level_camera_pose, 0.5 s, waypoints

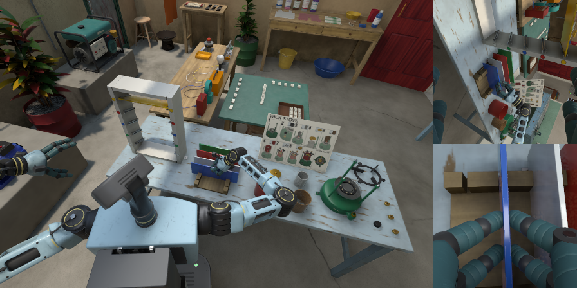R 23 995 723, -50 84 20, 28 -6 96, 0, tips 18 -7 130, 19 8 131, -19 8 130, -19 -7 131. L -541 660 518, 50 55 67, 25 -83 49, 112, tips 19 66 131, 19 -66 131, -19 -66 131, -19 66 131. Base. Camera 1098, 2 73 68, 100 -3 0
R506749431450584520528494596000t500500500i500500500m500500500r500500500 L365665380550555567525417549112t500500500i500500500m500500500r500500500 B500500500

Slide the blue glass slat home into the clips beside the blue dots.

R498727431452583528528485595000t500522488i500467477m500470479r500531479
